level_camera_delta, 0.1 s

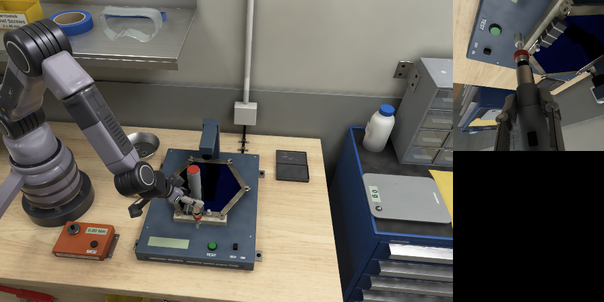R -81 664 533, 49 78 39, -63 1 78, 27. Camera 887, 0 69 73, 100 0 0

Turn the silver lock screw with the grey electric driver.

R511501532500500500473
